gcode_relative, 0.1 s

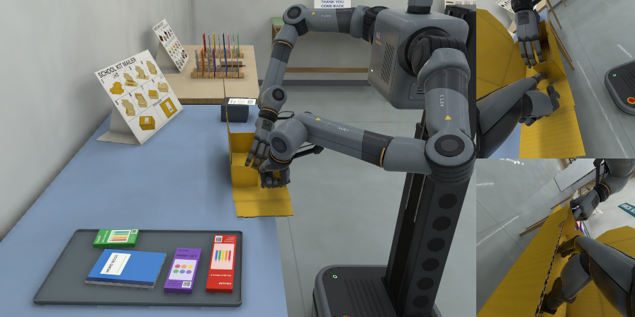R 495 -2 868, 38 4 -93, 1 100 5, 96, tips 17 -11 121, 29 102 125, 6 107 125, -18 107 121. L 444 234 871, -6 16 -99, -34 92 17, 0, tips 37 -82 87, 34 -144 94, 6 -40 65, -13 -38 60. Base. Camera 547 1212 1470, 1 -90 -44, -100 -1 0

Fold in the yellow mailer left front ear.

T1 G91 G1 X0.0 Y0.0 Z0.0 A0.0 B0.0 C0.0 S83.5
T1 M100 (index) -0.1 -1.6 0.4
T2 G91 G1 X-3.1 Y-11.3 Z0.0 A-0.1 B-0.2 C-2.0 S0.0
T2 M100 (index) 0.2 1.8 2.8
